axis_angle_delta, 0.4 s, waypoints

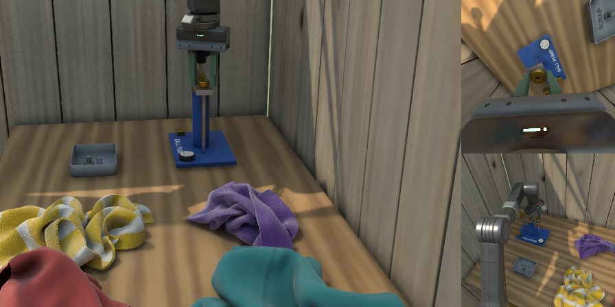R 716 115 191, 0 0 -100, -93 37 0, 34. Base. Camera 550 -1298 575, 15 92 -37, 99 -16 2

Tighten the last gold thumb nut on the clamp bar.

position: 0.0 0.0 -0.1; rotation: 0.00 0.00 1.00 50.5
base: 0.0 0.0 0.0
